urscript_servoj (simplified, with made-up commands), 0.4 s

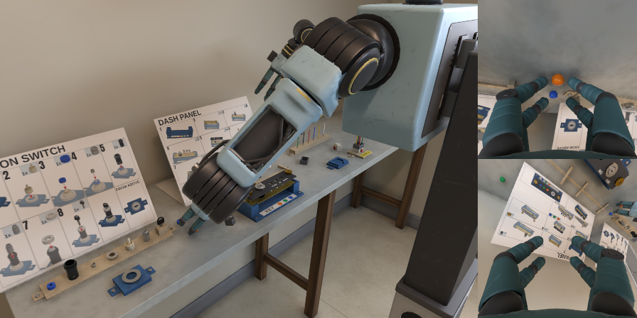R joints 57 47 -55 111 62 -75 -70, 543 -128 1161, 45 31 -84, -57 82 0, 40, tips 19 -28 131, 19 28 131, -19 28 131, -19 -28 131. L joints 23 40 -66 91 2 -60 -3, 480 238 846, 54 19 -82, -33 94 0, 28, tips 18 22 131, 19 -22 131, -19 -22 131, -19 22 131. Torso joints 877. Base. Camera -204 710 1454, 65 -63 -44, -69 -72 1
right: servoj([1.0008, 0.8240, -0.9574, 1.9408, 1.0775, -1.3131, -1.2286])
right: rq_move(163)
right: set_thumb([0.019, -0.028, 0.131])
right: set_index([0.019, 0.028, 0.131])
right: set_middle([-0.019, 0.028, 0.131])
right: set_ring([-0.019, -0.028, 0.131])
left: servoj([0.4008, 0.7045, -1.1569, 1.5882, 0.0345, -1.0503, -0.0597])
left: rq_move(191)
left: set_thumb([0.018, 0.022, 0.131])
left: set_index([0.019, -0.022, 0.131])
left: set_middle([-0.019, -0.022, 0.131])
left: set_ring([-0.019, 0.022, 0.131])
set_torso([0.877])
set_base([0.000, 0.000, 0.0000])

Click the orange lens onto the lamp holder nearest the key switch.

right: rq_move(162)
right: set_thumb([0.019, -0.029, 0.131])
right: set_index([0.019, 0.029, 0.131])
right: set_middle([-0.019, 0.028, 0.130])
left: rq_move(211)
left: set_thumb([0.018, 0.017, 0.131])
left: set_index([0.019, -0.017, 0.131])
left: set_middle([-0.019, -0.016, 0.131])
left: set_ring([-0.019, 0.017, 0.131])
set_base([0.000, 0.000, 0.0002])
